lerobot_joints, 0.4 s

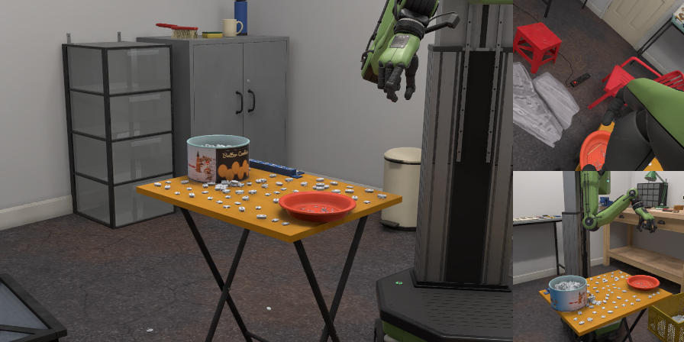R joints 0 19 131 -104 35, 417 -264 254, -6 2 -100, 86 -51 -6, 34, tips 16 12 114, 16 77 109, 6 44 74, -10 40 66. Torso joints 696. Base. Camera 1838 -413 444, -96 -11 -24, -11 99 1
{"j1.pos": 0.1, "j2.pos": 19.2, "j3.pos": 131.4, "j4.pos": -103.8, "j5.pos": 35.0, "grip.pos": 35, "thumb_x.pos": 16.1, "thumb_y.pos": 11.8, "thumb_z.pos": 113.9, "index_x.pos": 16.4, "index_y.pos": 77.3, "index_z.pos": 109.4, "middle_x.pos": 6.0, "middle_y.pos": 43.7, "middle_z.pos": 74.1, "ring_x.pos": -10.0, "ring_y.pos": 40.2, "ring_z.pos": 66.1, "t1.pos": 696.3, "forward.pos": 0.0, "left.pos": 0.0, "turn_left.pos": 0.0}

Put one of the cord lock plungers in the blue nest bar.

{"j1.pos": -1.1, "j2.pos": 31.1, "j3.pos": 114.9, "j4.pos": -99.5, "j5.pos": 63.6, "grip.pos": 15, "thumb_x.pos": 17.6, "thumb_y.pos": 27.9, "thumb_z.pos": 105.9, "index_x.pos": 17.9, "index_y.pos": 67.1, "index_z.pos": 107.8, "middle_x.pos": 6.1, "middle_y.pos": 43.7, "middle_z.pos": 74.0, "ring_x.pos": -10.1, "ring_y.pos": 40.0, "ring_z.pos": 66.5, "t1.pos": 696.3, "forward.pos": 0.0, "left.pos": 0.0, "turn_left.pos": 0.0}
